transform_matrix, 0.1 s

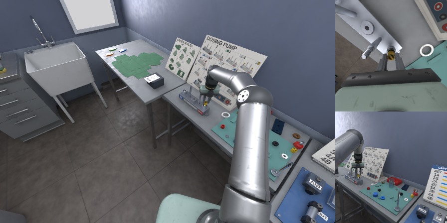R 719 81 99, 0 0 -100, 22 -97 0, 21. Base. Camera 9 169 729, 65 17 -74, 25 -97 0
matrix: 0.974 0.225 0.004 0.719 0.225 -0.974 0.001 0.081 0.004 0.000 -1.000 0.099; gripper: 0.021
base: 0.000 0.000 0.000

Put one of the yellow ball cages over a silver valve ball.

matrix: 0.974 0.225 0.004 0.719 0.225 -0.974 0.000 0.081 0.004 0.000 -1.000 0.093; gripper: 0.017
